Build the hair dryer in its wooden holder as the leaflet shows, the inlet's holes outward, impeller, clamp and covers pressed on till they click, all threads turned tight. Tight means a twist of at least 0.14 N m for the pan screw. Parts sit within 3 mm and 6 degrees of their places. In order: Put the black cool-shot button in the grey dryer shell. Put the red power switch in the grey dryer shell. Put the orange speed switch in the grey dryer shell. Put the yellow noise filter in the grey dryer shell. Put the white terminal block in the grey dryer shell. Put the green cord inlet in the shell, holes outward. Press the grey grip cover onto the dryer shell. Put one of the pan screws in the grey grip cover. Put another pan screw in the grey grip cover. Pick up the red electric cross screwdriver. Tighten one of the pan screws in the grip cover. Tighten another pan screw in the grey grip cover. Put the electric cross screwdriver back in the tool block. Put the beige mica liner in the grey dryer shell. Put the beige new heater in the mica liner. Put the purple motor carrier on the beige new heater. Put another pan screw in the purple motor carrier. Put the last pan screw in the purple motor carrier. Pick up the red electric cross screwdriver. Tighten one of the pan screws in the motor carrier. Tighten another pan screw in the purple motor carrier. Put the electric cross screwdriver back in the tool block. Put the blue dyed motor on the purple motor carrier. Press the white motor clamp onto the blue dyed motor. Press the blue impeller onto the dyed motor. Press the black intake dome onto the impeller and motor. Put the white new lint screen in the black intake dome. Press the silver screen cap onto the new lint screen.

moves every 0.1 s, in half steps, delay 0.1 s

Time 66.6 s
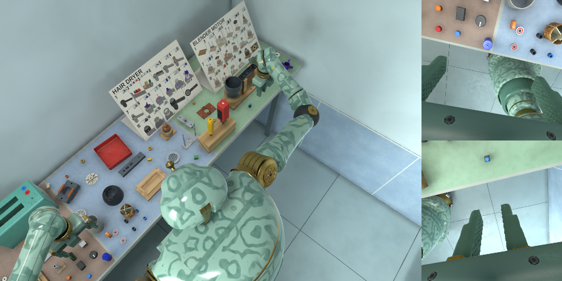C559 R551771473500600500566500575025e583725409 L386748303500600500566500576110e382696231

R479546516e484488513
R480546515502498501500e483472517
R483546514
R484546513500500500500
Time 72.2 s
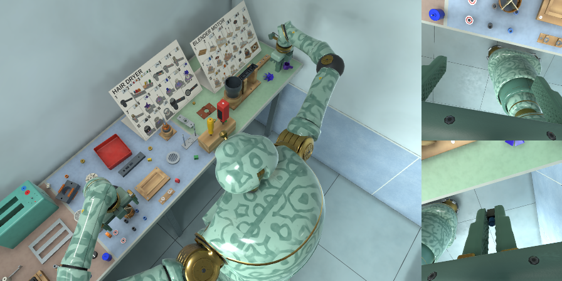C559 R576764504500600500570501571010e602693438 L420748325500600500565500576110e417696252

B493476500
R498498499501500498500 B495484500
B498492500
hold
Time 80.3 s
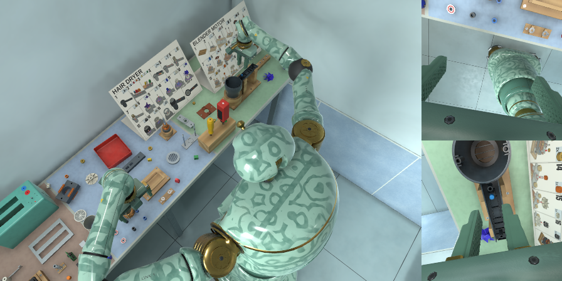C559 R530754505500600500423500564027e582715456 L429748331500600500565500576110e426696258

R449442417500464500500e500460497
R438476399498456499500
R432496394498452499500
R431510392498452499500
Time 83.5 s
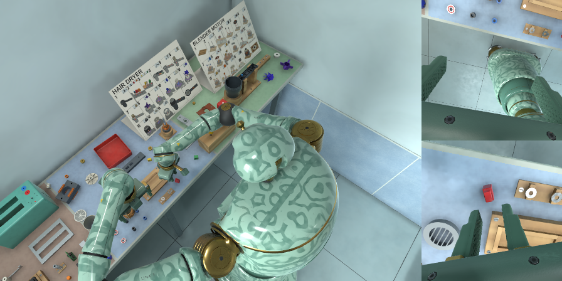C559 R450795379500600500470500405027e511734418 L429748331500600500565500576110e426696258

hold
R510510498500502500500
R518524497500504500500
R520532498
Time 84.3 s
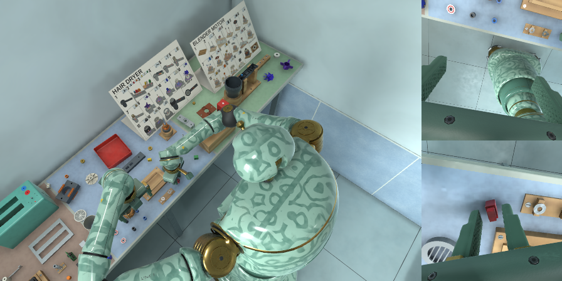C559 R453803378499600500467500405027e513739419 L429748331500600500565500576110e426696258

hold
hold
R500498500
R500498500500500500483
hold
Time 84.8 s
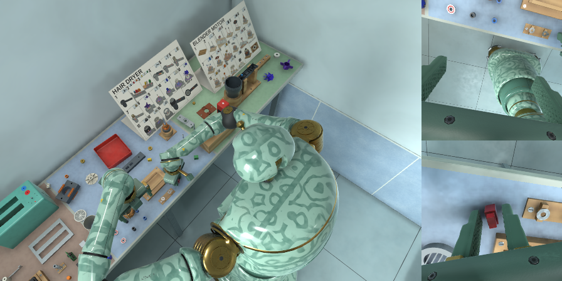C559 R453805378499600500467500405027e513740419 L429748331500600500565500576110e426696258

hold
R500498500500500500497
hold
hold
R501496498
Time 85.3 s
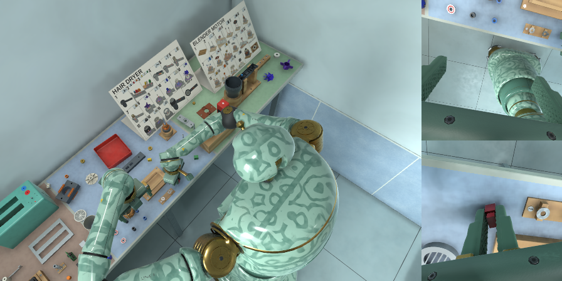C559 R453805378500600500467500405012e513740418 L429748331500600500565500576110e426696258

R501482498
R500460500
R502428501
R502400501e494446513
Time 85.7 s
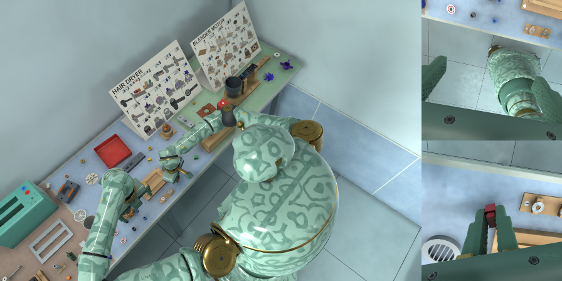C559 R453799378499600500468499405012e513738419 L429748331500600500565500576110e426696258

R500382500e493434512
R501374498e491424508
R502372501e492420506
R505372504e496418505
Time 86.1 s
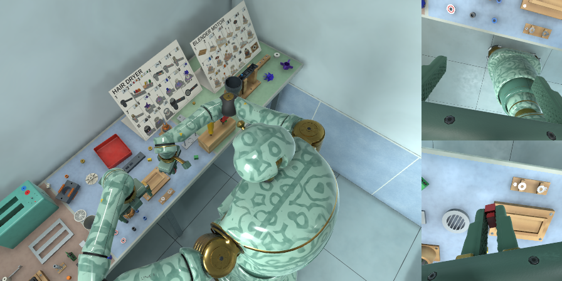C559 R453774378499600500468499405012e512724422 L429748331500600500565500576110e426696258

R515378520501494498500e511420515
R528390541501488498500
R549424569498482499500
R564458592498476499500
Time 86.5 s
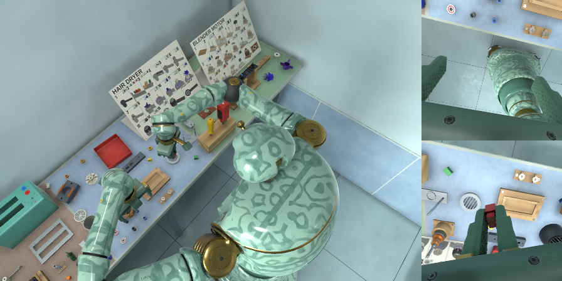C559 R457749384499600500473500404012e514707426 L429748331500600500565500576110e426696258

R571480605500472500500
R573490607501470498500
R573496607501470498500
R573496607500472497500
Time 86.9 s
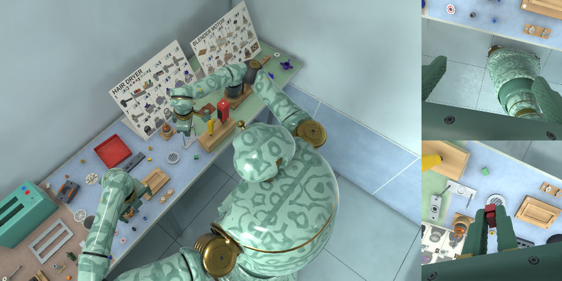C559 R472745407499600500494500400012e532701442 L429748331500600500565500576110e426696258

R574496608500472497500e600498546
R574498608501472498500
R573498609500470500500
R573496609500470500500
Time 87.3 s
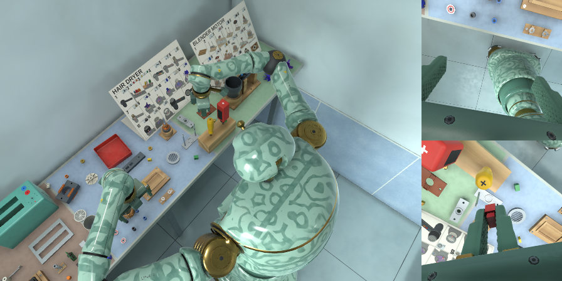C559 R488744430499600500515500401012e553700452 L429748331500600500565500576110e426696258

R574496608501472498500
R573496607501472498500
R573496607501472498500
R574498608501472498500
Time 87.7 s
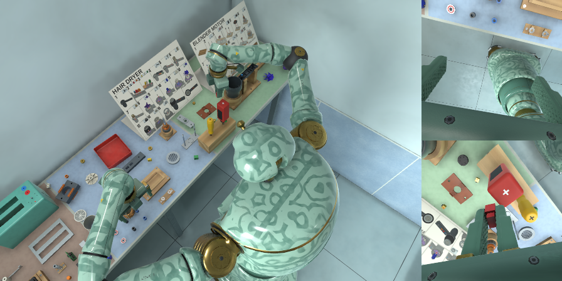C559 R503742453499600499536500407012e573699455 L429748331500600500565500576110e426696258

R573498609501470498500
R573496609501470498500
R572496608501472498500
R574498608501472498500
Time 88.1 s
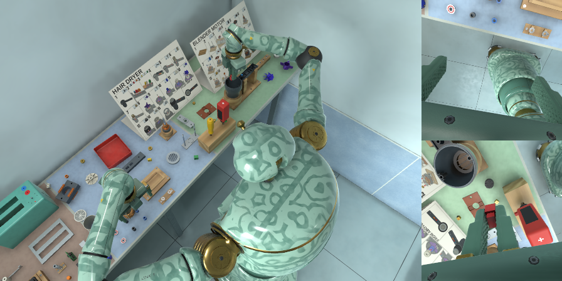C559 R519741476500600499555499417012e586699454 L429748331500600500565500576110e426696258

R574502608503472500500
R571512605503472500500
R560540588501476498500
R545566568503482497500
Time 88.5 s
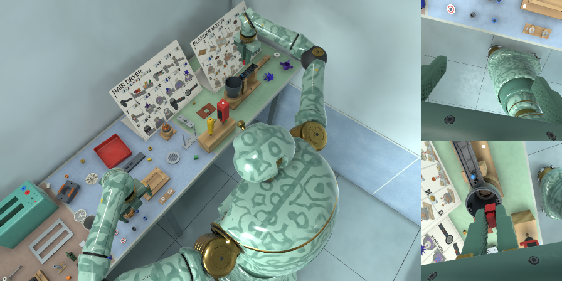C559 R533743498499600499571500430012e590698453 L430748331500600500565500576110e426696258

R528588541503490497500
R515596520
R508586506
R502564501
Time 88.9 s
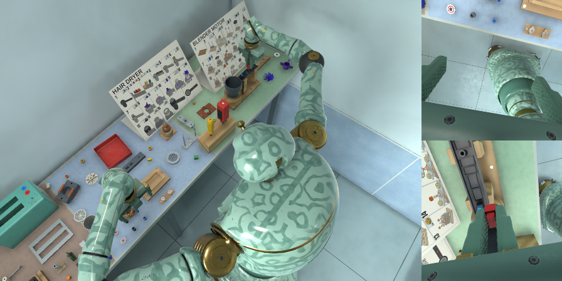C559 R538761505500600499576499434012e590705455 L429748331500600500565500576110e426696258

R500534500502500501500
R501512498
hold
hold
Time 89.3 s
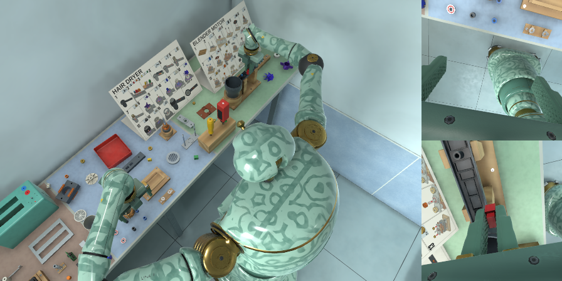C559 R538768505500600500576500434012e591709455 L429748331500600500565500576110e426696258

R487502513
R475508524
R475522521
R484532513
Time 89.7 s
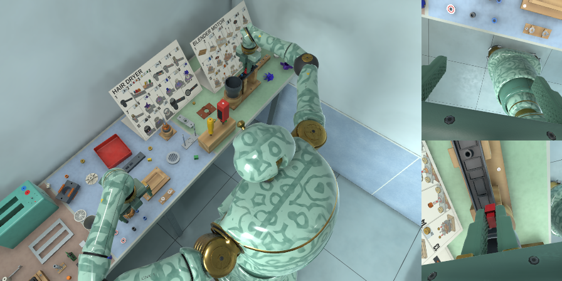C559 R535769508500600500576500434012e586709456 L429748331500600500565500576110e426696258

R494532508
R500526503
R500520500
R501518498
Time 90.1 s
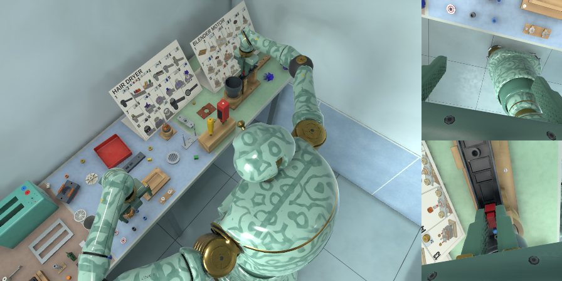C559 R534776510500600500575500434012e582712456 L429748331500600500565500576110e426696258

R501510498
hold
hold
R500500500500500500513 L484510492500500500460
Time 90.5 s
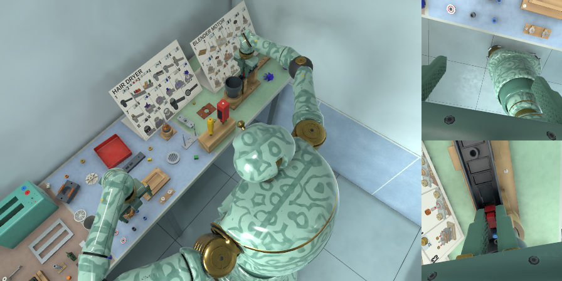C559 R534778510500600500576500434012e582713456 L429748331500600500565500576110e426696258

L463524485500498500460
L441540477500496500460
R498494499 L423552470500496500460
R500474500 L413560467500496500460
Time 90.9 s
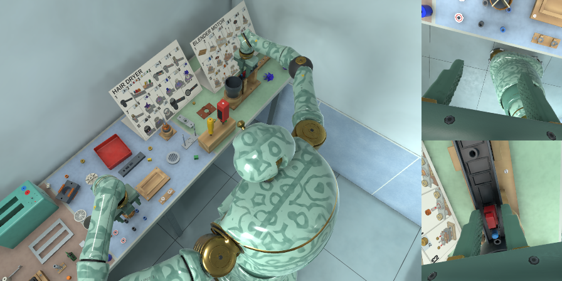C559 R534778510500600500575500434025e582713456 L420754328500600500564500577055e426700256

R501452496 L410562465500496500487
R498446480 L410562465
R495450465 L413564464500496503500
R491460454 L423572470500496503500
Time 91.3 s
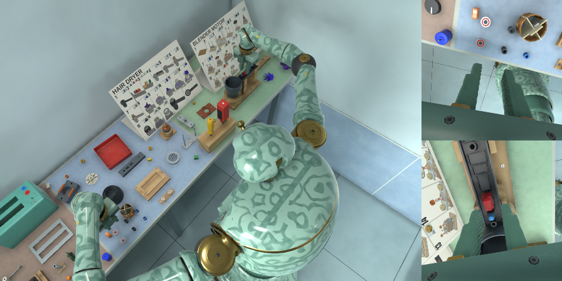C559 R533768507500600500576500435025e584710456 L401768321501600500562500578027e427707253

R489468444 L437580476
R490476440 L454584483500498503500
R489476434 L470584489
R485472418 L485572496
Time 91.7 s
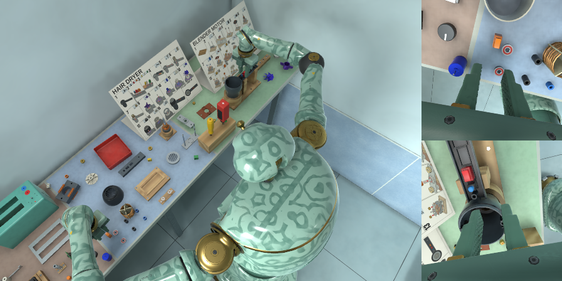C559 R531762495500600500576500435025e591707455 L388785316501600500560500580027e425713255

R482468399 L496554499
R478464386 L500528500
R477462377 L500508500
R477464380
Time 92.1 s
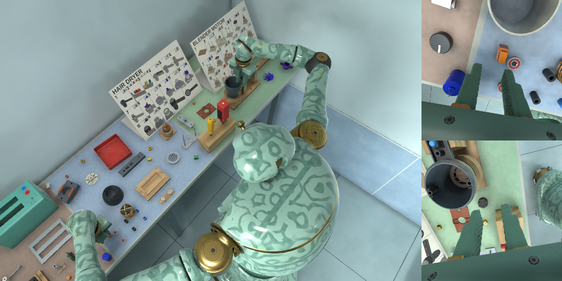C559 R527755473500600501576501434025e596705453 L387795316500600500560500580027e424717257

R479466387
R484472406
R487478425
R487484435
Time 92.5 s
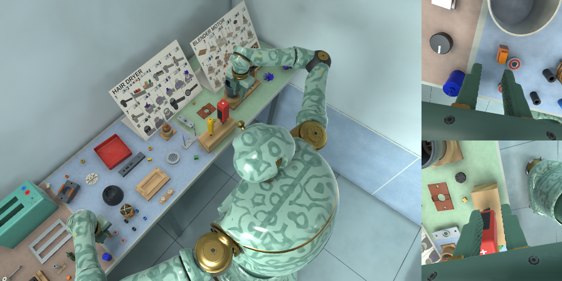C559 R523748452500600501575501434025e595703453 L387795316500600500560500580027e424717257

R487490437
R490504446
R493514458e483498504
R496512476e490498502
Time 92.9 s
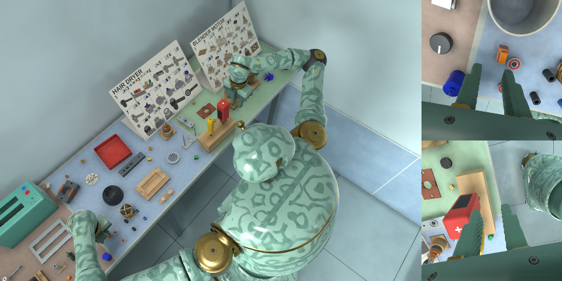C559 R520748439500600500575500434025e591702454 L387795316500600500560500580027e424717257

Re496500502
Le499494502
hold
hold
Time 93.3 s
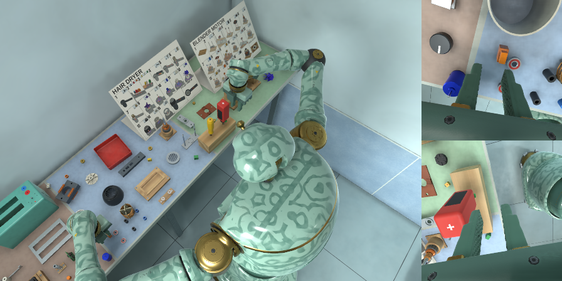C559 R520749437500600500576500434025e590702454 L387795316500600500560500580027e424717257

L498512512500498500500
L497522523500496500500
L497526523
L496526517500498500500
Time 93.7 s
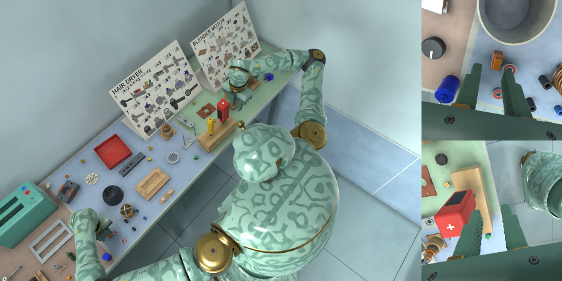C559 R520749437500600500576500434025e590702454 L386798319500600500559500581027e423717260

L498528509
L500524503
L500516500
L500504500
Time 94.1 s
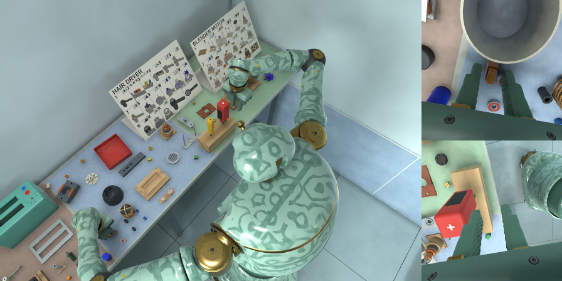C559 R520749437500600500576500434025e590702454 L386804321500600500559500581027e422720264

hold
hold
R500482500 L500498500500500500483
R500460500 L500496500
R501436498 L501482498
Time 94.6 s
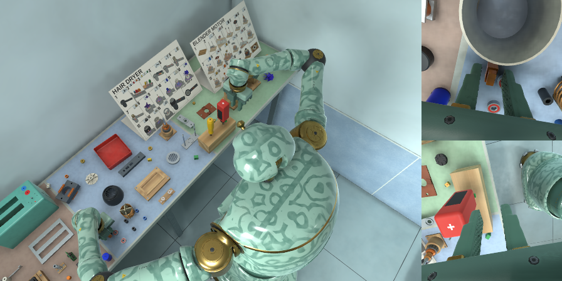C559 R520748438500600500575500434025e590701454 L386804321500600500559500581024e422720264

R501418498 L501464498500500500497
R500410500 L500434500
R500414500 L503412503
R501430498 L509396515501504498500
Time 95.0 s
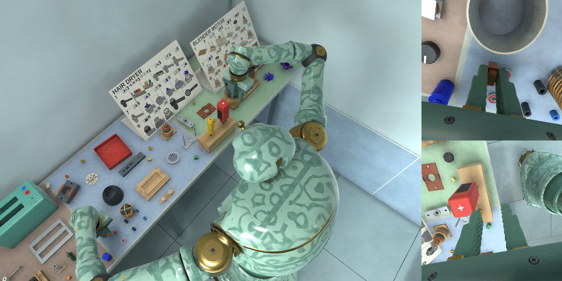C559 R520731438500600500576500434025e589694453 L386796321500600500559500581012e423717262

R501450498 L514394530501510498500
R500476500 L524408559500516500500e490462534
L535432583498524499500e486462558
R502500501 L544456601498530499500
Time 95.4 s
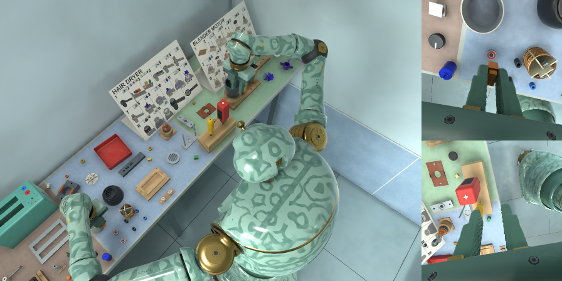C559 R520720437500600500576500434025e587689451 L389775327500600501564499577012e422710263

L546472608500530500500
L545480609500530500500
L546482608500532500500
L547482609502532501500
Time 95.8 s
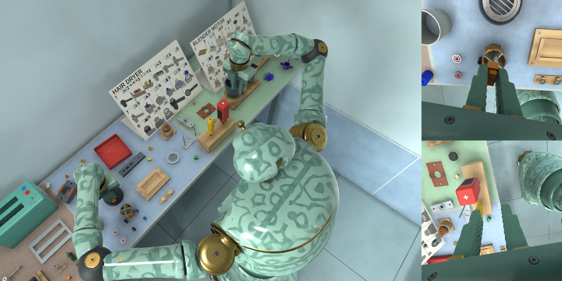C559 R520720437500600500575500434025e587688451 L398768350500600500579500561012e420705281

L547480609502532501500
L546480608500532500500
L546480608500530500500
L544482607503530500500
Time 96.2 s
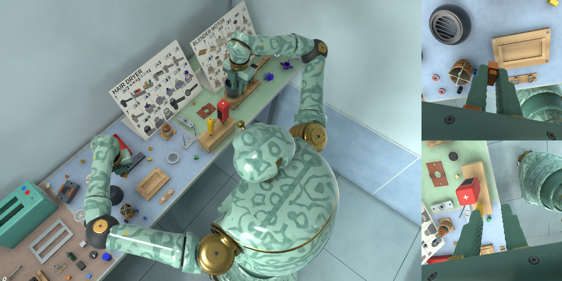C559 R520720437500600500576500434025e587688451 L409764374500600499592500540012e421704302

L542482600503530500500
L535486580502524501500
L524488556502516501500
L511494527
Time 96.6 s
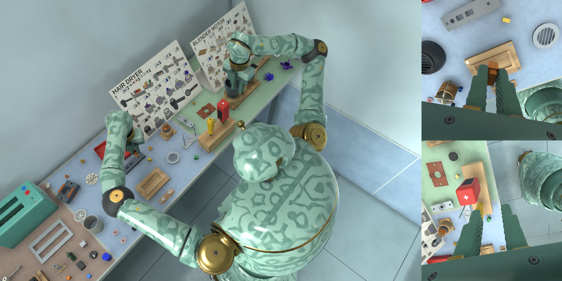C559 R520720437500600500576500434025e587688451 L418761395501600500598500520012e429704323

hold
L500498500
hold
hold
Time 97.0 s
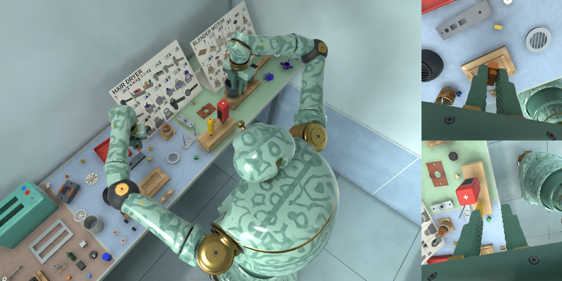C559 R520720437500600500576500434025e587688451 L419760398500600500599500517012e431704326

B501499496
B504498488
B507496479
B510494471
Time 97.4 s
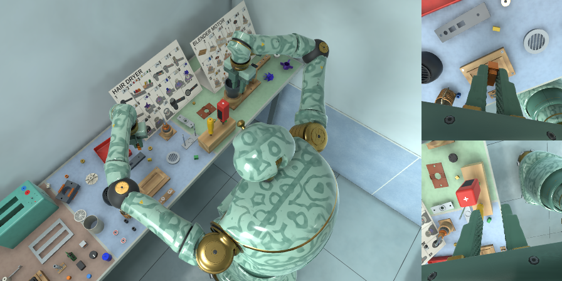C559 R521720438500600500574500433025e589688451 L420760401500600500599500516012e431704329

B512492464
B515490457
B517488450
B518487444
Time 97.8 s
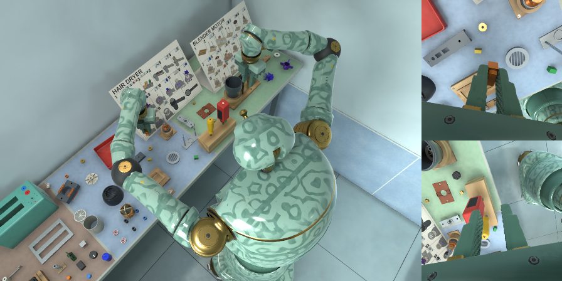C559 R532720447500600500567500426025e601688452 L428760420500600500600500505012e431704347

B520486439
B521485435
B522485432
B523484430
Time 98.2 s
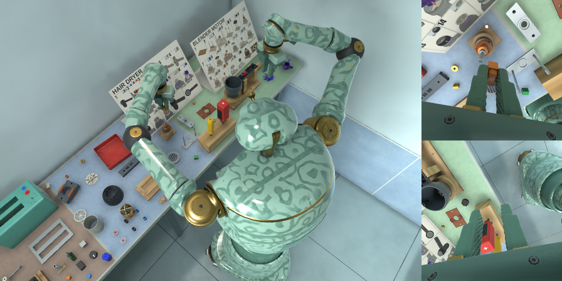C559 R553720458500600500553500415025e622688451 L446760451500600500599500487012e435704379

B523484429
B523484429
B523484430
B522484432
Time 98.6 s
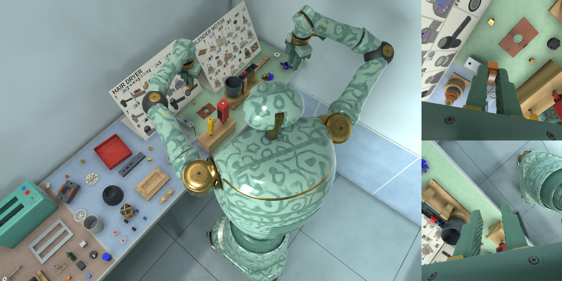C559 R580720467500600500533500406025e646689445 L473760482500600500594500466012e448704414

B521485436
B520486440
B518488445
B516489451
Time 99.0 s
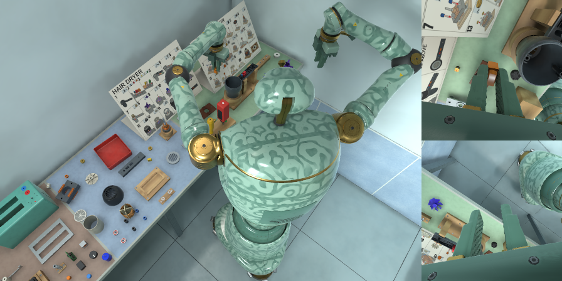C559 R606720469500600500514500401025e666688435 L504760505500600500586500449012e466704443

B514490458
B512492465
B509494472
B506496480
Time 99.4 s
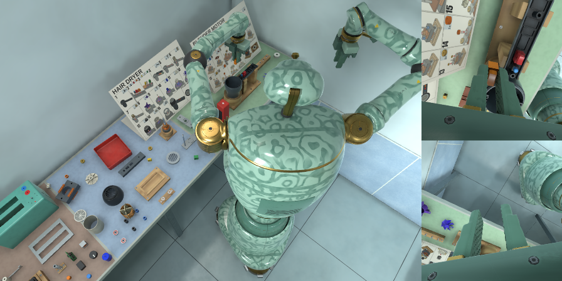C559 R623720468500600500501500400025e678689427 L527760517500600500578500438012e481704460

B504498490
hold
hold
hold
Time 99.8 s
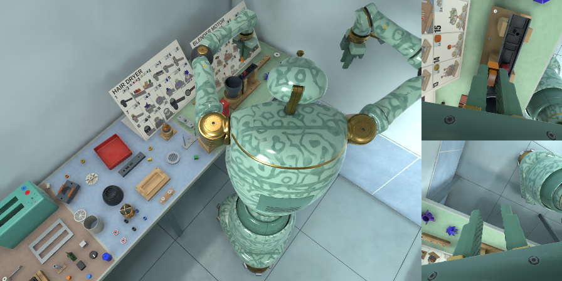C559 R628720467500600500498500400025e682688424 L534760520500600500576500435012e486704465

hold
hold
hold
hold
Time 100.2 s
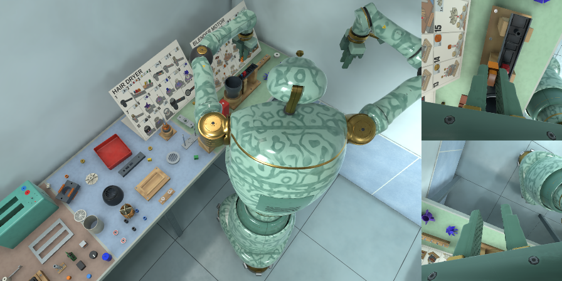C559 R628720467500600500498500400025e681688424 L533760520500600500576500435012e485704465

L500510498
L497524496
L497530494
L497526496500502500500
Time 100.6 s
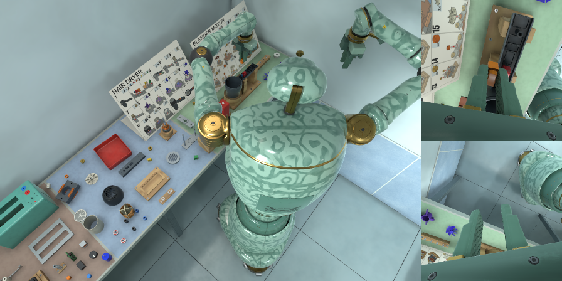C559 R628720467500600500498500400025e681688424 L533764519500600500576500435012e485706465

L497514496
hold
L500500498
L500500500
L504500497
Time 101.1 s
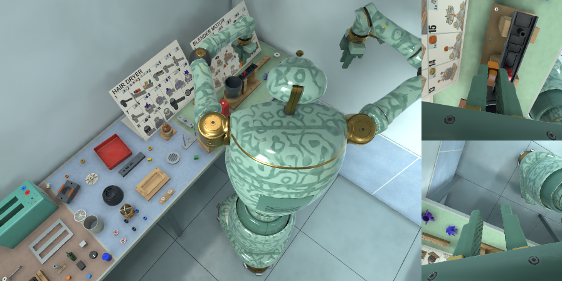C559 R628720467500600500498500400025e681688424 L533766519500600500575500434012e484708465

L518502486
L532506478500500502500
L532520478
L521532484
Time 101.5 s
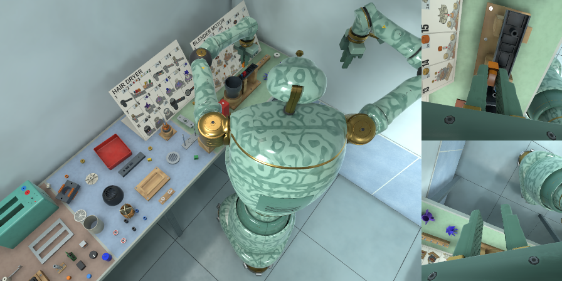C559 R628720467500600500498500400025e681688424 L536767516500600500575500434012e485708465

L511536492
L502530498
L500524498
L500520498
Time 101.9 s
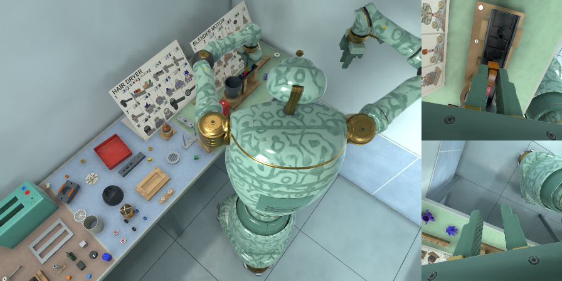C559 R628720467500600500498500400025e681688424 L539774514499600500575500434012e486711466

L500512498
hold
hold
L498502500500500500520
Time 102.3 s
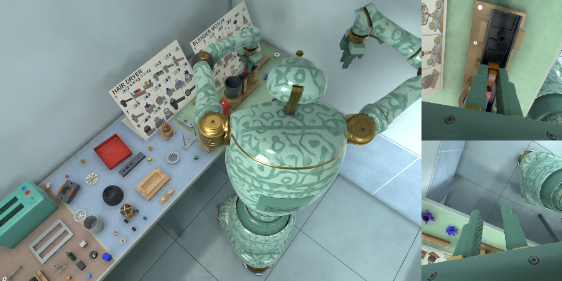C559 R628720467500600500498500400025e681688424 L540777514500600500575500434012e486713466

L500500500
hold
L500492498
L498472498
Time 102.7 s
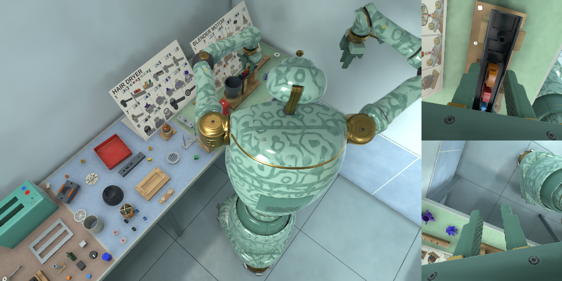C559 R628720467500600500498500400025e681688424 L540777514500600500575500434032e486713466

L495450497
L478438482500496500500
L456440464500492500500
L434460452500488500500
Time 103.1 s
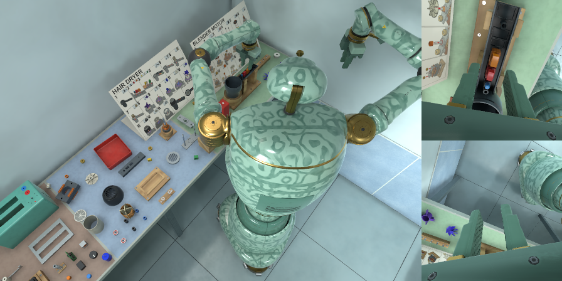C559 R628720467500600500498500400025e681688424 L536766512500600500577501436032e483708465

L422484442500484500500
L412498433498482500500
L404504427498482500500
L398508424498480500500
